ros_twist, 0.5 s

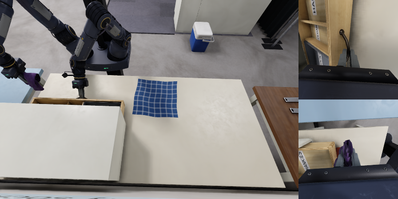R 445 -321 172, 0 0 -100, -100 -4 0, 14. L 489 -28 55, 65 -1 -76, -76 0 -65, 9. Base. Camera 955 407 824, -52 1 -85, -2 100 2

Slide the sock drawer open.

right_twist: {linear: {x: -0.001, y: 0.000, z: 0.000}, angular: {x: 0.00, y: 0.00, z: 0.00}}
right_gripper: {position: 0.007}
left_twist: {linear: {x: 0.003, y: -0.002, z: 0.000}, angular: {x: 0.00, y: -0.01, z: 0.00}}
left_gripper: {position: 0.000}
cmd_vel: {linear: {x: 0.000, y: 0.000}, angular: {z: 0.000}}
